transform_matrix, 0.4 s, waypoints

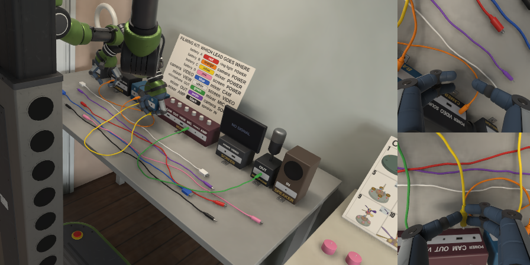R 388 19 59, 0 7 -100, -11 99 7, 4, tips 0 -11 127, 12 10 130, -12 10 130. L 384 305 62, 1 -4 -100, -58 81 -4, 25, tips 0 22 129, 12 -20 130, -12 -21 130. Base. Camera -491 -863 742, 70 51 -50, 66 -73 18
right matrix: -0.994 -0.109 -0.004 0.388 -0.109 0.992 0.065 0.019 -0.003 0.065 -0.998 0.059; gripper: 0.004; thumb: 0.000 -0.011 0.127; index: 0.012 0.010 0.130; middle: -0.012 0.010 0.130
left matrix: -0.811 -0.585 0.011 0.384 -0.585 0.810 -0.044 0.305 0.016 -0.042 -0.999 0.062; gripper: 0.025; thumb: 0.000 0.022 0.129; index: 0.012 -0.020 0.130; middle: -0.012 -0.021 0.130
base: 0.000 0.000 0.000

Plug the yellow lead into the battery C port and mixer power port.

right matrix: -0.994 -0.110 -0.005 0.432 -0.110 0.991 0.071 0.050 -0.003 0.071 -0.997 0.032; gripper: 0.000; thumb: 0.000 -0.001 0.121; index: 0.012 0.001 0.125; middle: -0.012 0.000 0.125
left matrix: -0.547 -0.837 0.026 0.379 -0.837 0.546 -0.028 0.381 0.009 -0.037 -0.999 0.058; gripper: 0.026; index: 0.012 -0.021 0.130
